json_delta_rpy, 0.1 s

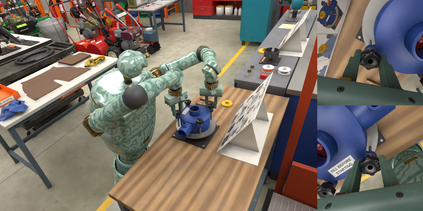R 345 87 1007, 0 0 -100, -38 -93 0, 32. L 477 214 1006, 0 0 -100, -96 -29 0, 32. Base. Camera 879 -692 1717, -53 63 -57, 81 57 -13

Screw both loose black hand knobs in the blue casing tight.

{"right": {"position": {"x": 0.0, "y": -0.3, "z": -0.1}, "rotation": {"roll": -0.1, "pitch": -0.1, "yaw": -11.1}, "grip": 0.00}, "left": {"rotation": {"roll": 0.0, "pitch": -0.2, "yaw": -11.9}, "grip": 0.00}}
